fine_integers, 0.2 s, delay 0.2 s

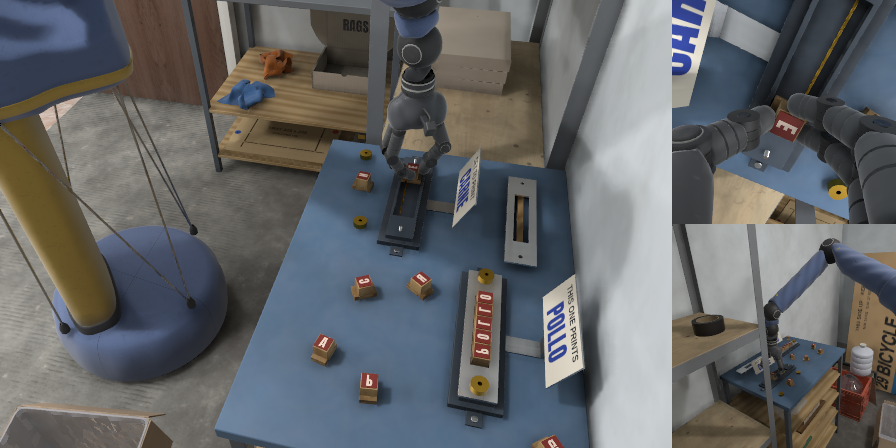R 588 -641 56, 5 -3 -100, -94 34 -6, 13, tips 0 -19 176, 15 12 175, -15 22 178. Base. Camera 34 -1345 761, 33 63 -70, 88 -47 -1
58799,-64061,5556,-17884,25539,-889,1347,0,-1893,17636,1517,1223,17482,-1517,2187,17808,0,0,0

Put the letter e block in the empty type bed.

58827,-63987,4818,-17880,25519,-885,30,0,-911,17272,1517,1120,17446,-1517,795,17410,2,-2,-5
